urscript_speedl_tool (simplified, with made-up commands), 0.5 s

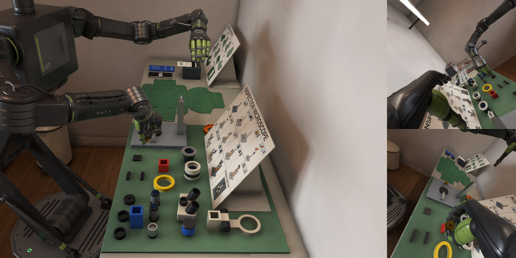R -127 610 879, -1 100 -1, 24 1 97, 18, tips 14 30 124, 23 62 125, 6 64 125, -10 43 56, -22 42 51. L 30 433 1148, 1 86 -50, -3 50 86, 96, tips 15 12 123, 21 -106 124, 4 -106 125, -13 -107 122, -28 -104 102. Base. Camera 778, 3 54 84, 100 -6 0

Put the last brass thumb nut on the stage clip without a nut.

right: speedl(in_tool([0.000, 0.000, 0.000, 0.00, 0.00, 0.00]), a=5)
right: rq_move(247)
right: set_thumb([0.000, 0.000, 0.000])
right: set_index([0.000, 0.000, 0.000])
right: set_middle([0.000, 0.000, 0.000])
right: set_ring([0.000, 0.000, 0.000])
right: set_little([0.000, 0.000, 0.000])
left: speedl(in_tool([0.000, 0.001, 0.000, 0.00, 0.00, 0.00]), a=5)
left: rq_move(0)
left: set_thumb([0.000, 0.000, 0.000])
left: set_index([0.000, 0.000, 0.000])
left: set_middle([0.000, 0.000, 0.000])
left: set_ring([0.000, 0.000, 0.000])
left: set_little([0.000, 0.000, 0.000])
set_base([0.027, 0.168, -0.393])
